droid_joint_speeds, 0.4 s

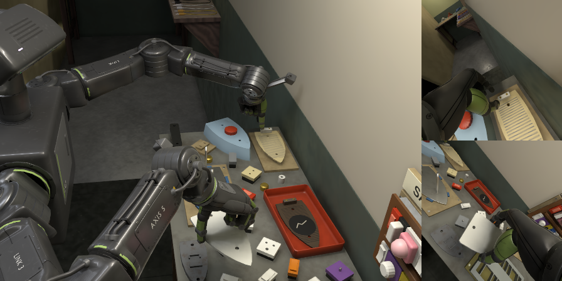R joints 124 69 -102 126 88 -70 40, 417 -225 153, 0 0 -100, 94 34 0, 77, tips 16 -1 124, 24 92 126, 6 91 125, -10 43 56, -22 42 51. L joints 99 29 -103 63 65 -97 126, 638 310 62, 21 -1 -98, -2 -100 1, 11, tips 15 -29 124, 15 -65 125, 6 -43 74, -10 -41 66, -22 -39 60. Torso joints 269. Base. Camera 271 -856 782, 15 82 -55, 99 -16 3

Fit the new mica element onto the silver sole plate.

[0.00, 0.00, 0.00, 0.00, 0.00, 0.00, 0.00, 0.35, 0.000, 0.000, 0.000, 0.000, 0.000, 0.000, 0.000, 0.000, 0.000, 0.000, 0.000, 0.000, 0.000, 0.000, 0.000, -0.10, -0.06, -0.01, -0.10, -0.06, 0.09, 0.03, 0.88, 0.000, 0.003, 0.000, 0.000, 0.000, 0.000, 0.000, 0.000, 0.000, 0.000, 0.000, 0.000, 0.000, 0.000, 0.000, 0.000, 0.000, 0.000, 0.000]
